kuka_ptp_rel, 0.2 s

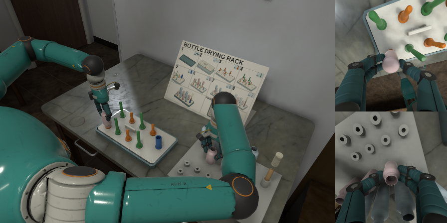R joints 80 71 -47 91 83 -94 -30, 547 -321 823, -1 1 -100, 39 92 0, 28, tips 0 -23 145, 12 22 146, -12 20 147. L joints 101 61 -68 121 -91 89 -27, 430 118 854, 2 -1 -100, -34 -94 0, 26, tips 0 23 145, 12 -21 146, -12 -20 146. Torso joints 391. Base. Camera -6 -512 1508, 61 44 -66, 60 -80 1

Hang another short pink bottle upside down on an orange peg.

R: PTP_REL {A1 0.19, A2 1.61, A3 2.85, A4 1.36, A5 3.67, A6 -0.04, A7 -0.60}
R: GRIP(11.6)
R: SET_thumb({thumb_x 0.0, thumb_y 3.6, thumb_z -1.7})
R: SET_index({index_x 0.0, index_y -3.5, index_z -1.0})
R: SET_middle({middle_x 0.0, middle_y -3.5, middle_z -1.2})
L: PTP_REL {A1 0.01, A2 0.02, A3 0.00, A4 0.07, A5 0.00, A6 0.00, A7 0.05}
L: GRIP(12.4)
L: SET_thumb({thumb_x 0.0, thumb_y 10.9, thumb_z 3.4})
L: SET_index({index_x 0.0, index_y -8.4, index_z 2.1})
L: SET_middle({middle_x 0.0, middle_y -9.0, middle_z 2.5})
